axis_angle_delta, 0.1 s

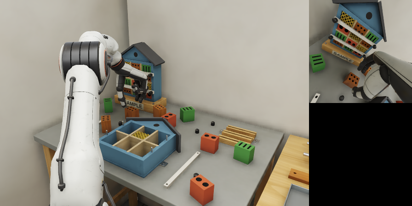R 612 533 924, -2 -1 -100, 100 0 -2, 64, tips 21 24 177, 34 109 178, 9 110 178, -14 57 94, -30 55 84. Base. Camera -73 -354 1384, 63 67 -39, 73 -69 -2

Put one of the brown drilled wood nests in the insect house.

position: 0.4 0.6 -1.2; rotation: 0.68 -0.73 -0.03 1.1; gripper: 6.5; thumb: 0.0 0.0 0.0; index: 0.0 0.0 0.0; middle: 0.0 0.0 0.0; ring: 0.0 0.0 -0.1; little: 0.0 0.0 0.0
base: 0.0 0.0 0.0
